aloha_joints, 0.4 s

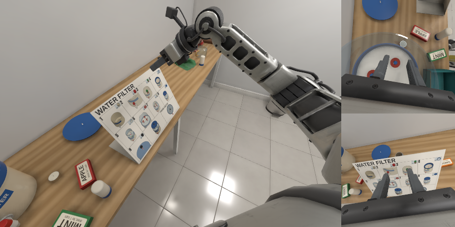R joints 65 40 -47 100 -104 69 -2, 557 -105 365, 49 58 -65, 77 -64 0, 43. L joints 43 95 -55 84 -56 68 -74, 386 503 235, 28 -41 -87, -82 -57 1, 42. Torso joints 484. Base. Camera 117 -23 577, 66 -20 -73, -29 -96 0
[0.756, 1.651, -0.961, 1.465, -0.977, 1.195, -1.291, 0.39, 1.138, 0.705, -0.816, 1.739, -1.821, 1.200, -0.034, 0.39, 0.484, 0.000, 0.000, 0.000]

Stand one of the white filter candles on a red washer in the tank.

[0.812, 1.707, -0.820, 1.681, -1.073, 1.337, -1.088, 0.41, 1.138, 0.706, -0.816, 1.738, -1.821, 1.200, -0.034, 0.39, 0.484, 0.000, 0.000, 0.000]
